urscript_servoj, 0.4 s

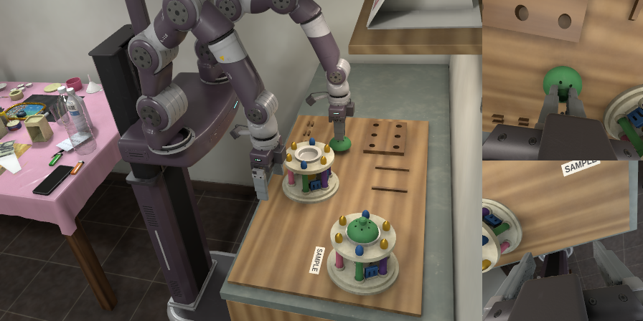R joints 7 8 29 120 0 24 -1, 342 -224 183, -1 0 -100, -12 -99 0, 94. L joints -2 33 37 85 0 24 1, 453 176 73, 0 0 -100, -2 -100 0, 17. Torso joints 814. Base. Camera 673 -1109 944, -34 74 -58, 94 31 -14
servoj([0.1276, 0.1333, 0.5087, 2.0893, 0.0067, 0.4152, -0.0147]) # right
rq_move(0) # right
servoj([-0.0318, 0.5803, 0.6513, 1.4913, -0.0002, 0.4140, 0.0147]) # left
rq_move(210) # left
set_torso([0.814])
set_base([0.000, 0.000, 0.0000])

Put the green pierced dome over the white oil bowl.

servoj([-0.1375, 0.3523, 0.5790, 1.6149, -0.0062, 0.5946, -0.0769]) # left
rq_move(226) # left
